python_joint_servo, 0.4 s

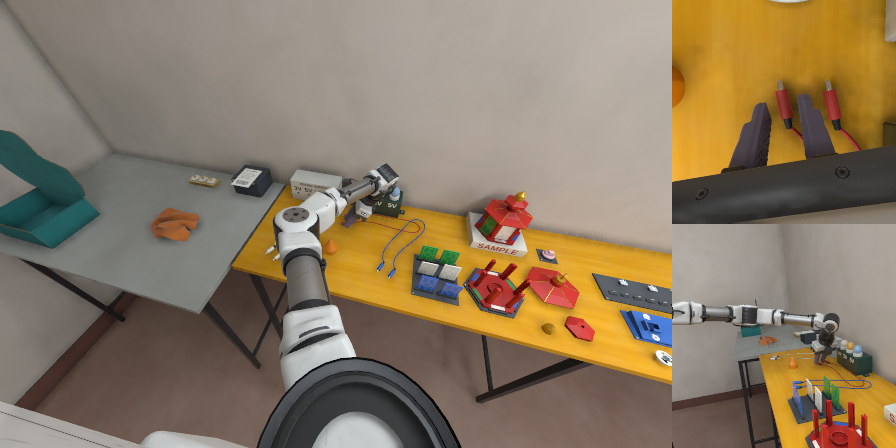R joints -33 81 95 65 -62 -100 49, 859 101 23, -6 47 -88, 99 13 0, 26. Torso joints 641. Camera 248 16 653, 67 14 -72, 20 -98 0
arm.servo_j([-0.572, 1.405, 1.664, 1.139, -1.086, -1.745, 0.858])
arm.gripper.move(0.026)
torso.move(0.641)

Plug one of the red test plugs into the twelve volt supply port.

arm.servo_j([-0.576, 1.394, 1.669, 1.133, -1.078, -1.735, 0.859])
arm.gripper.move(0.000)
